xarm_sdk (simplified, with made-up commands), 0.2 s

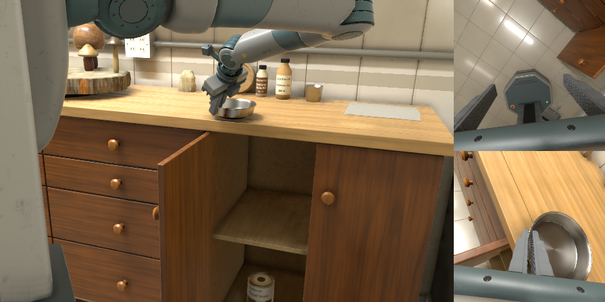R 604 -637 931, 69 -11 -71, 20 -92 34, 6. L 515 -87 1181, 0 0 -100, 0 -100 0, 128. Camera -539 -92 1189, 85 -44 -30, -45 -89 2
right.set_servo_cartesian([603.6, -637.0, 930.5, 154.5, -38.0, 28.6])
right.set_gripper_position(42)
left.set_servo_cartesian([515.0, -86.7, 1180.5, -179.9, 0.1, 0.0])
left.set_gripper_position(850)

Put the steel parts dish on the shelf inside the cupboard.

right.set_servo_cartesian([598.0, -635.7, 949.3, 154.5, -38.1, 28.8])
right.set_gripper_position(0)
left.set_servo_cartesian([514.9, -86.7, 1180.6, -179.9, 0.0, 0.0])
